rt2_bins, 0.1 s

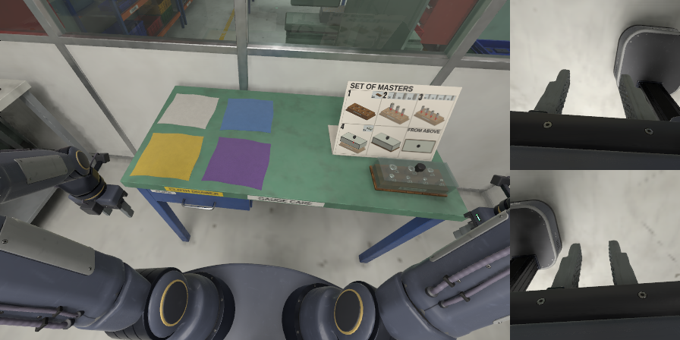R 291 -554 1003, 0 0 -100, -1 -100 0, 31. L 274 427 1004, 0 0 -100, 0 -100 0, 56. Base. Head 5 54. Camera 43 8 1581, 58 5 -81, 9 -100 0

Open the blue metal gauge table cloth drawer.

0 127 129 129 128 128 128 184 127 129 128 128 128 128 125 116 146 128 128 128
